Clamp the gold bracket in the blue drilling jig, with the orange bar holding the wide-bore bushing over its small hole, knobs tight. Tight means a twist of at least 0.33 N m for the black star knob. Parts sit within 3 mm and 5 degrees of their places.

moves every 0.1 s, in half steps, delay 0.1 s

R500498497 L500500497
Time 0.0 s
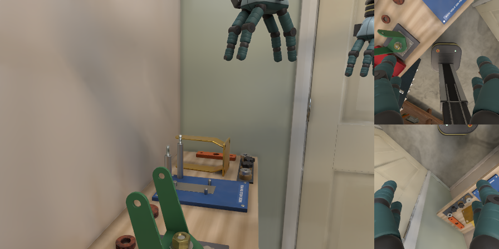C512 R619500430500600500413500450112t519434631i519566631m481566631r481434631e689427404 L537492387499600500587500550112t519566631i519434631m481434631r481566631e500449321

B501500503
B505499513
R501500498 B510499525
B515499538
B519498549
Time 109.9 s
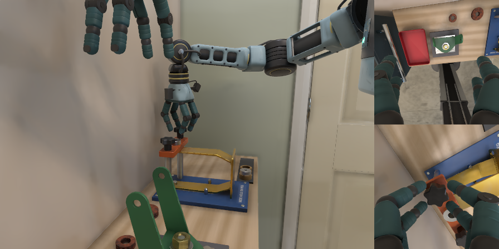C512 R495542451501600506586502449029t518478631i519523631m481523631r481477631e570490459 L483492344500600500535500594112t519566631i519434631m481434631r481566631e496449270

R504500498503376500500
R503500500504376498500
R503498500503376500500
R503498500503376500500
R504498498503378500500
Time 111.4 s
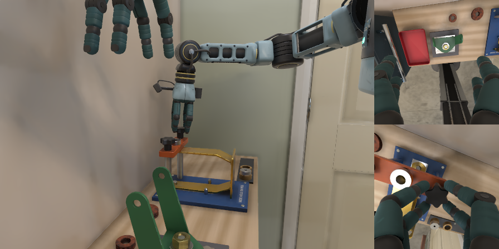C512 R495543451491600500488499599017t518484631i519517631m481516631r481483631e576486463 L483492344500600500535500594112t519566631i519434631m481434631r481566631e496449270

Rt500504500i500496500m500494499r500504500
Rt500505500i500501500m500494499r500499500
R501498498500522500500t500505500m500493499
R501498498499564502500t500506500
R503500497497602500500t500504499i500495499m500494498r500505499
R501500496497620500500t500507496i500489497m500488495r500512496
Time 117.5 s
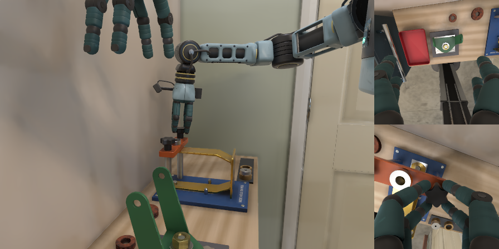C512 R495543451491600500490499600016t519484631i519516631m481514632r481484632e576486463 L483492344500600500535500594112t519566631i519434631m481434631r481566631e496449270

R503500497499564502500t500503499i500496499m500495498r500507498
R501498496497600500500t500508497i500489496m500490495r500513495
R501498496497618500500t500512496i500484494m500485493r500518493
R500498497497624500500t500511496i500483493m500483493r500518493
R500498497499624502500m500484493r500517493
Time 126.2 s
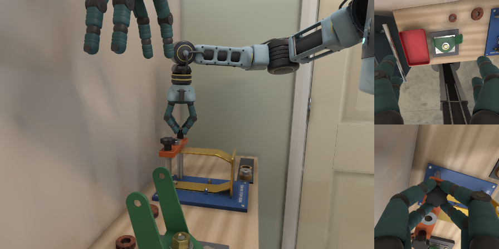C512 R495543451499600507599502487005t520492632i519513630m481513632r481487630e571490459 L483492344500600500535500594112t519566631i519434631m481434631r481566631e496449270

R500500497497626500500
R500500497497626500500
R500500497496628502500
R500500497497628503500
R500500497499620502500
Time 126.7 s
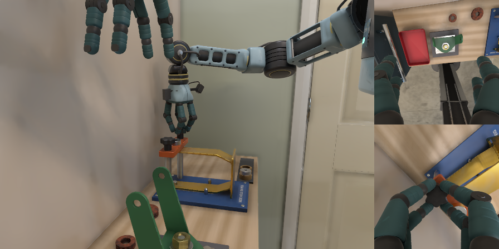C512 R495543451504600503544501410004t520492632i519512630m481513632r481487630e569493457 L483492344500600500535500593112t519566631i519434631m481434631r481566631e496449270

R500500497499584502500
hold
R500500497500514500500
hold
hold
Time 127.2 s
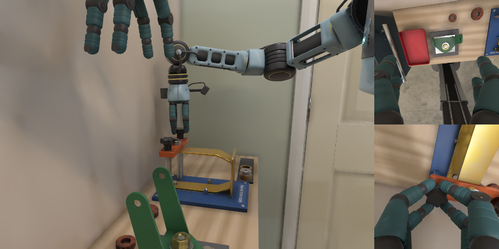C512 R495543451505600500500500400004t520491632i519511630m481513632r481488630e569494457 L483492344499600500535500594112t519566631i519434631m481434631r481566631e496449270

hold
hold
hold
hold
hold
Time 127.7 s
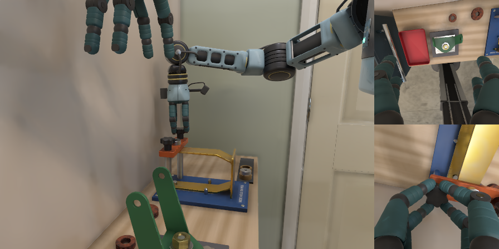C512 R495543451505600501500501400004t520491632i519512630m481513632r481488630e569494457 L483492344500600500535500594112t519566631i519434631m481434631r481566631e496449270

hold
R500500497499548502500
R500500497499586502500
R500500497499580502500i500490495r500511495
R503500497500550500500i500487494m500482492r500508497
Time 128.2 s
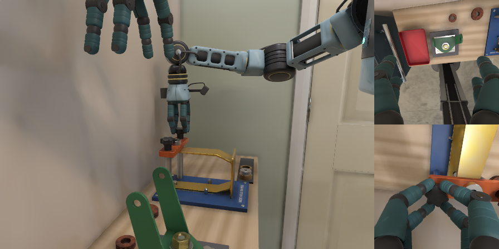C512 R495543451504600499474500403011t521487633i519515631m481511632r481490629e569495456 L483492345500600500535501594112t519566631i519434631m481434631r481566631e496449270

Rt498520492i500483493m500483492r500504498
hold
Rr500501499
hold
hold
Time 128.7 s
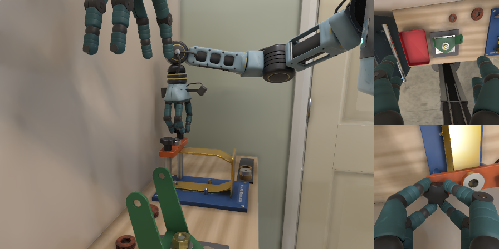C512 R494543452504600498460500408015t521485633i519517631m481512632r481493629e569495456 L483492345500600500535500594112t519566631i519434631m481434631r481566631e496449270

hold
hold
hold
Rt498522491i500483492r500499500
hold
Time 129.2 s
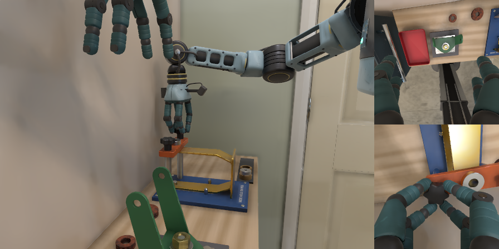C512 R494543452504600498460500408015t521485633i519517631m481512632r481493629e569495456 L483492345500600500535500594112t519566631i519434631m481434631r481566631e496449270

R507500495499510502500
R507500495499522502500
R507500495499528502500
hold
Ri500482493m500487495r500495502
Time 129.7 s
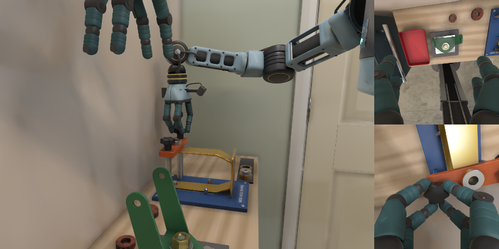C512 R494543452504600497451500413016t520485634i519517631m481508631r481495628e569495456 L483492345500600500535501593112t519566631i519434631m481434631r481566631e496449270

Rm500491496
hold
hold
hold
hold
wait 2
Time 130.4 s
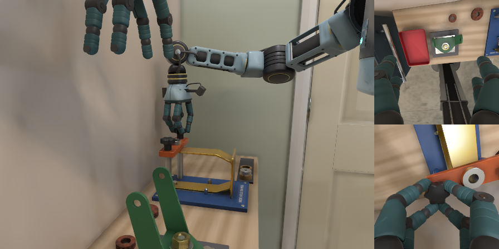C512 R494543452504600497450500414016t520484634i519517631m481508631r481496628e569495456 L483492345500600500535501594112t519566631i519434631m481434631r481566631e496449270

hold
Rt498524490i500481492
R507500492500506500500
R507500492499518502500
R507500492499528502500
R507500492499526502500m500484492r500495502
hold
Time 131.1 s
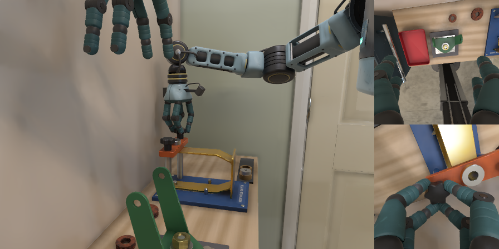C512 R494543452503600497441499419018t520484634i519518631m481508631r481497627e569496456 L483492345500600500535501593112t519566631i519434631m481434631r481566631e496449270

hold
hold
hold
hold
hold
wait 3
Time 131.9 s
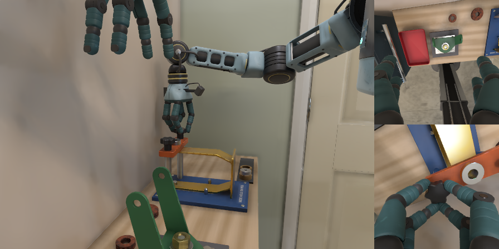C512 R494543452503600497440499420018t520484634i519518631m481508631r481497627e569496456 L483492345500600500535501594112t519566631i519434631m481434631r481566631e496449270

hold
R506500490500492500500t499522491i500482492m500486493r500494502
R506500490500480500500t500510497i500492497m500494497r500497501
R506500490502470501500t500499500i500501500m500501500r500499500
R506502490502466501500t500497500i500502500m500503500r500498500
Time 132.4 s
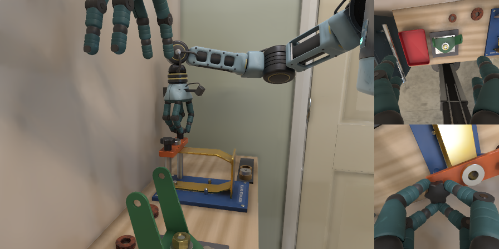C512 R494543452504600497447499415019t520484634i519519631m481507630r481496628e569495456 L483492345500600500535501594112t519566631i519434631m481434631r481566631e496449270

R506502490500464500500t499495500i500504500m500505500r500497500
R508500491500462500500t499489498i500511500m500516501r500487502
R508500491500460500500t499493498m500519501r500483503
R509498492501460498500t499498498i500504500m500521501r500481503
R508498497501460498500t499502499i500497500m500510501r500482503
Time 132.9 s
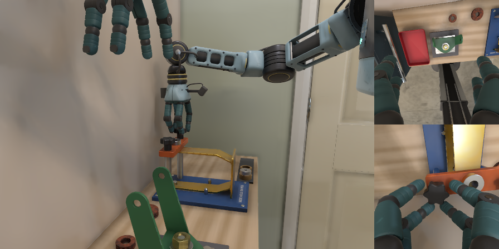C512 R494543451503600499472500404039t519474632i519529632m481521631r481485629e569495457 L483492344500600500535500594112t519566631i519434631m481434631r481566631e496449270

R506500500501462498500t500503499i500494499m500501500r500487501
R502500501500472500500m500496500r500498500
R500500500500482500500r500505500
Ri500498500
Rr500505500
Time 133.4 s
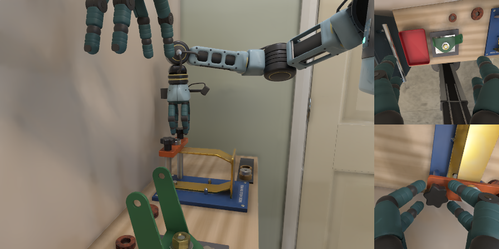C512 R495544451504600500494500400030t519477631i519524631m481524631r481474631e569494457 L483492344500600500535500594112t519566631i519434631m481434631r481566631e496449270

hold
hold
R501498498
R501498498500494500500
R501498498500458500500
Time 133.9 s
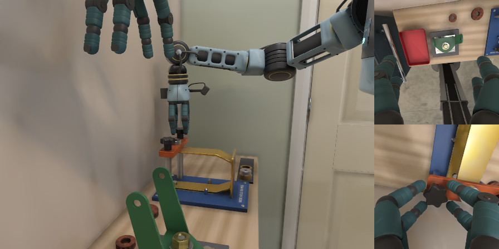C512 R495543451504600500495500400029t519477631i519523631m481523631r481477631e569494457 L483492344500600500535500594112t519566631i519434631m481434631r481566631e496449270

R501498498503416500500
R503498497503388500500
R504498498503378500500
R504498498503378500500
R503498500503384500500
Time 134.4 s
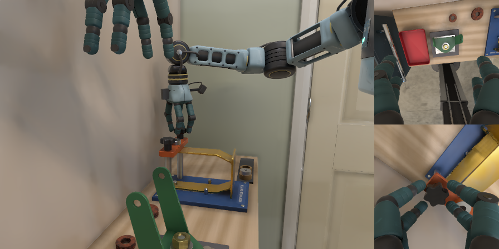C512 R495543451503600504560502420029t519477631i519523631m481523631r481477631e570492458 L483492344500600500535500594112t519566631i519434631m481434631r481566631e496449270

R503500500503420500500
R501498498503460500500
hold
R503498497500498500500t500505500i500495500m500496500r500505500
hold
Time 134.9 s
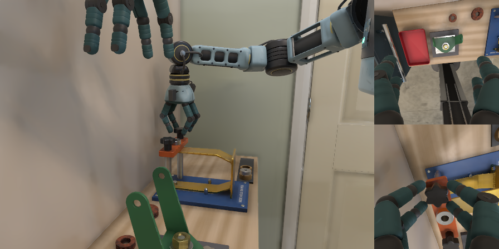C512 R495543451501600507589503455029t519477631i519522631m481523631r481477631e571491459 L483492344500600500535500594112t519566631i519434631m481434631r481566631e496449270

Rt500505500m500496500r500505500
Rt500505500i500495500m500496500r500505500
Rt500505500i500495500m500496500r500505500
Rt500505500i500495500m500496500r500505500
Rt500499500i500494500m500496500r500506500
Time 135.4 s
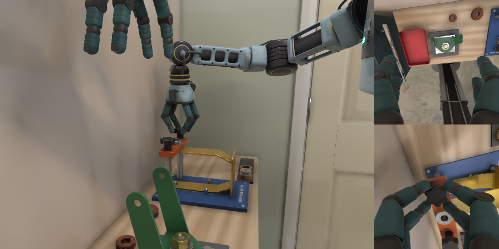C512 R495543451501600507589502455016t519485631i519517631m481517631r481484631e571491459 L483492344500600500535500594112t519566631i519434631m481434631r481566631e496449270

Ri500494499m500495500r500506499
Ri500493499m500501500r500507499
Ri500492499r500508499
hold
Ri500491499r500509499
Ri500490498r500510498
Ri500489498
Rt500505498i500487495m500493498r500512495
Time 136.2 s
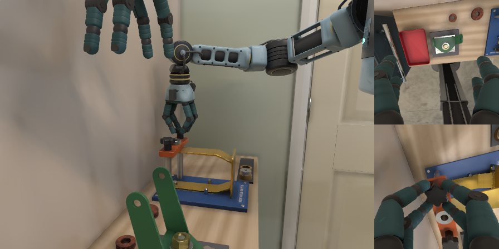C512 R495543451501600507589502455015t519483631i519515634m481517631r481487634e571491459 L483492344500600500535500594112t519566631i519434631m481434631r481566631e496449270

Rt500512495i500477488m500482493r500523488
Rt500518492i500468481m500474487r500532481
R501500498t499517492i500466480m500476487r500533480
Ri500467481
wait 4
R501498498
hold
hold
R501498498500536500500
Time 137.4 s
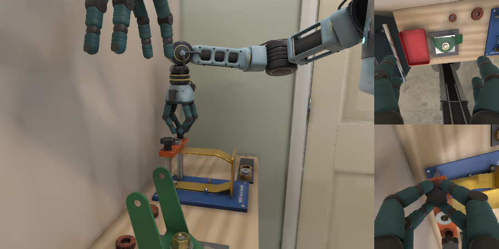C512 R495543451501600507589502455008t519488629i519513633m481511629r481489632e571491459 L483492344500600500535500594112t519566631i519434631m481434631r481566631e496449270

R501498498499568502500
R501498498499564502500
hold
R501496498
hold
